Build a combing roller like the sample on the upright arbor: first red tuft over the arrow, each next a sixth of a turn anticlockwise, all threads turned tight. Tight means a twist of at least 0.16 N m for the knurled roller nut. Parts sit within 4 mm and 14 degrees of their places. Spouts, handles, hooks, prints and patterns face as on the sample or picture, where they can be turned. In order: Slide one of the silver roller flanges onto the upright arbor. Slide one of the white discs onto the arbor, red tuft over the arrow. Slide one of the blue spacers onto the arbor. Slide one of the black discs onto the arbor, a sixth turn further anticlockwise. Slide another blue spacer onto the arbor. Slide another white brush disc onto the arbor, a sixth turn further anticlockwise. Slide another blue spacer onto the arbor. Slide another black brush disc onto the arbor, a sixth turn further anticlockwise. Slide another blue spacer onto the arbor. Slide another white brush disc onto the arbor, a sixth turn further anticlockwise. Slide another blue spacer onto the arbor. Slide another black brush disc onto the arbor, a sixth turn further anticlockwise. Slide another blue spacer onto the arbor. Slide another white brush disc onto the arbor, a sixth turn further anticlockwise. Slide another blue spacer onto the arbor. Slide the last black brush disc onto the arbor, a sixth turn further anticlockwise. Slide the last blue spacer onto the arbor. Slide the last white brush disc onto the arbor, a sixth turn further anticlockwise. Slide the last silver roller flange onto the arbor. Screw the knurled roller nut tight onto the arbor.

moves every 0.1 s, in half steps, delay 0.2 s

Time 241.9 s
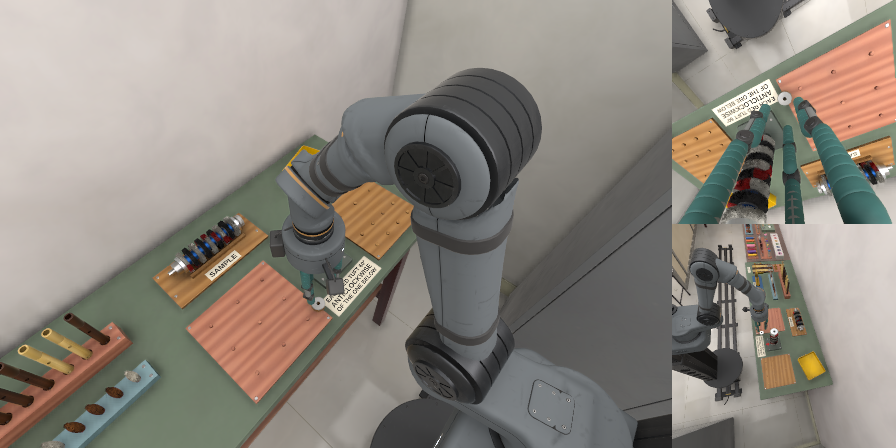C553 R494659330501600500464500407044e521540305

R500528500501490502500
R500512500
R500504500500498500500
hold
hold
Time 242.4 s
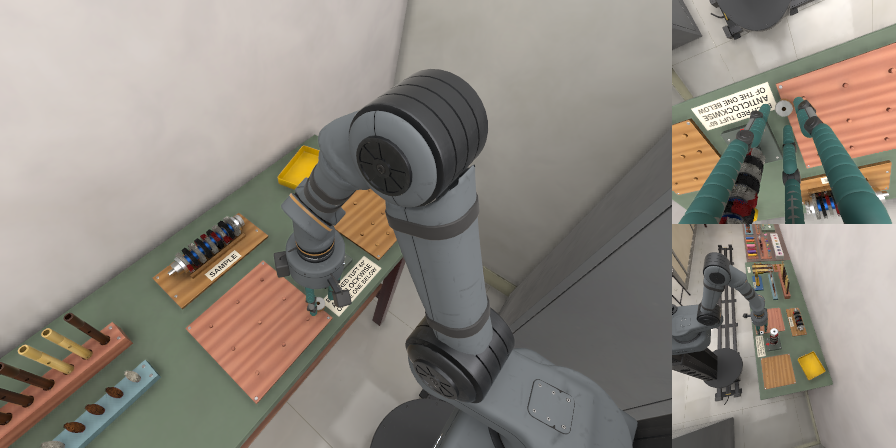C553 R494667330500600500473500404044e517543309

hold
R500506500
R500516500
R500522500
R500522500
R500520500
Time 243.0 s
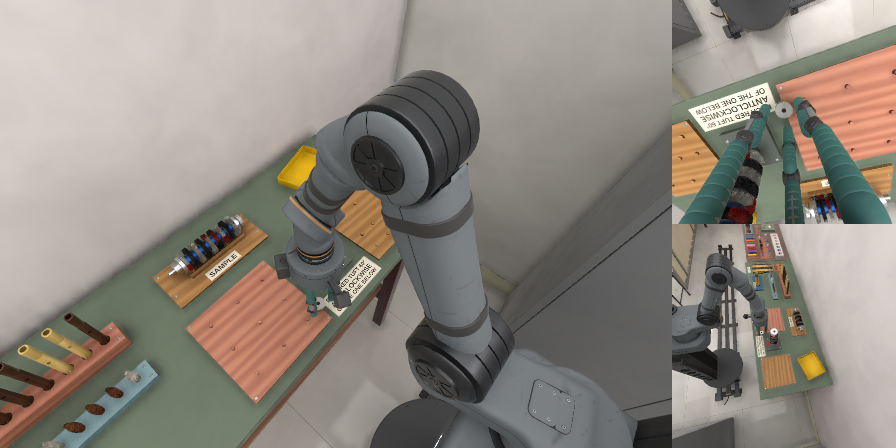C553 R494670330501600500473500404044e515544311

R501514502500500500482
R500508500
R498504501
R500502500
hold
